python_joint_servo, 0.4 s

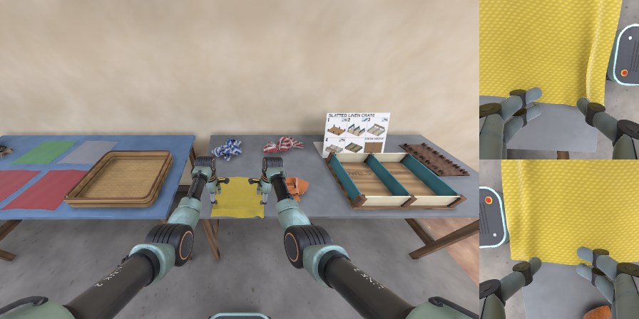R joints 39 -11 53 -3 -92 7, 610 -110 53, 1 11 -99, 100 -1 1, 44, tips 0 -31 145, 12 30 147, -12 30 146. L joints 40 -10 52 -3 -92 7, 614 118 53, 0 -10 -100, -100 0 0, 43, tips 0 31 145, 12 -29 146, -12 -29 146. Torso joints 752. Base. Head 0 42. Camera 137 0 741, 74 0 -67, 0 -100 0
right.servo_j([0.689, -0.194, 0.933, -0.045, -1.610, 0.129])
right.gripper.move(0.044)
right.move_thumb(0.000, -0.031, 0.145)
right.move_index(0.012, 0.030, 0.147)
right.move_middle(-0.012, 0.030, 0.146)
left.servo_j([0.703, -0.183, 0.912, -0.045, -1.605, 0.114])
left.gripper.move(0.043)
left.move_thumb(0.000, 0.031, 0.145)
left.move_index(0.012, -0.029, 0.146)
left.move_middle(-0.012, -0.029, 0.146)
torso.move(0.752)
base.move(0.000, 0.000, 0.000)
head.move(-0.001, 0.732)

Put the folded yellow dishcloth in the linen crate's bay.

right.servo_j([0.734, -0.199, 0.856, -0.062, -1.588, 0.138])
left.servo_j([0.739, -0.186, 0.851, -0.053, -1.587, 0.126])
left.gripper.move(0.044)
left.move_index(0.012, -0.030, 0.146)
left.move_middle(-0.012, -0.030, 0.146)
